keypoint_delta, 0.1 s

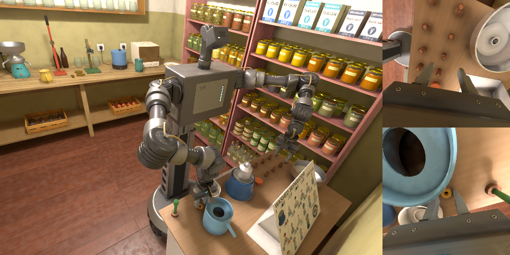R 127 784 569, 0 100 0, -88 0 -48, 35. L 589 700 846, 0 100 0, 66 0 -75, 58. Base. Camera 1685, 6 55 83, 99 -11 0

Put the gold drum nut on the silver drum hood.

R500508500500500500500500500 B500500500
